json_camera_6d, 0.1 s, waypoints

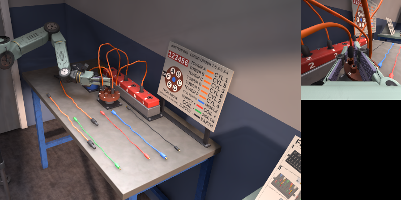R -239 -109 1741, 99 13 -10, -15 49 -86, 14. Base. Camera 909, 7 -87 -50
{"arm": {"position": [-0.239, -0.109, 1.741], "rotation": [0.058, -0.863, -0.501, -0.151, 0.489, -0.859], "gripper": 0.014}, "base": [0.000, 0.000, 0.000]}

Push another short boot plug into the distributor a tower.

{"arm": {"position": [-0.227, -0.108, 1.739], "rotation": [0.063, -0.866, -0.497, -0.151, 0.484, -0.862], "gripper": 0.000}, "base": [0.000, 0.000, 0.000]}
